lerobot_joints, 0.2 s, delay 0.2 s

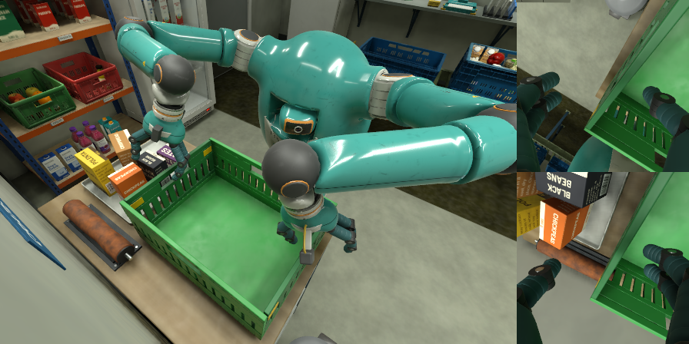R joints 113 58 -73 107 85 -102 -42, 512 -162 182, 28 -24 -93, -36 87 -34, 88, tips 0 -54 146, 12 50 147, -12 53 147. L joints 121 64 -92 92 -66 107 -15, 461 250 181, -28 24 -93, 35 -87 -34, 88, tips 0 52 146, 12 -53 147, -12 -53 147. Torso joints 440. Base. Camera 732 281 619, -58 -38 -72, -58 81 3
{"right_j1.pos": 112.5, "right_j2.pos": 58.1, "right_j3.pos": -72.9, "right_j4.pos": 107.0, "right_j5.pos": 84.7, "right_j6.pos": -101.7, "right_j7.pos": -42.2, "right_grip.pos": 70, "right_thumb_x.pos": 0.0, "right_thumb_y.pos": -54.0, "right_thumb_z.pos": 145.5, "right_index_x.pos": 11.5, "right_index_y.pos": 49.6, "right_index_z.pos": 146.9, "right_middle_x.pos": -11.5, "right_middle_y.pos": 52.7, "right_middle_z.pos": 146.7, "left_j1.pos": 121.3, "left_j2.pos": 64.4, "left_j3.pos": -92.2, "left_j4.pos": 91.5, "left_j5.pos": -66.2, "left_j6.pos": 106.6, "left_j7.pos": -15.5, "left_grip.pos": 70, "left_thumb_x.pos": 0.0, "left_thumb_y.pos": 52.1, "left_thumb_z.pos": 145.9, "left_index_x.pos": 11.5, "left_index_y.pos": -53.0, "left_index_z.pos": 147.0, "left_middle_x.pos": -11.5, "left_middle_y.pos": -53.0, "left_middle_z.pos": 147.0, "t1.pos": 439.7, "forward.pos": 0.0, "left.pos": 0.0, "turn_left.pos": 0.0}

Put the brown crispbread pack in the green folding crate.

{"right_j1.pos": 113.3, "right_j2.pos": 58.9, "right_j3.pos": -72.3, "right_j4.pos": 106.6, "right_j5.pos": 85.9, "right_j6.pos": -102.3, "right_j7.pos": -44.4, "right_grip.pos": 62, "right_thumb_x.pos": 0.0, "right_thumb_y.pos": -47.8, "right_thumb_z.pos": 145.5, "right_index_x.pos": 11.5, "right_index_y.pos": 47.1, "right_index_z.pos": 146.5, "right_middle_x.pos": -11.5, "right_middle_y.pos": 47.7, "right_middle_z.pos": 146.7, "left_j1.pos": 124.3, "left_j2.pos": 64.4, "left_j3.pos": -95.1, "left_j4.pos": 91.0, "left_j5.pos": -64.4, "left_j6.pos": 106.1, "left_j7.pos": -16.4, "left_grip.pos": 71, "left_thumb_x.pos": 0.0, "left_thumb_y.pos": 53.7, "left_thumb_z.pos": 146.0, "left_index_x.pos": 11.5, "left_index_y.pos": -53.3, "left_index_z.pos": 147.0, "left_middle_x.pos": -11.5, "left_middle_y.pos": -53.3, "left_middle_z.pos": 147.0, "t1.pos": 440.0, "forward.pos": 0.0, "left.pos": 0.0, "turn_left.pos": 0.0}
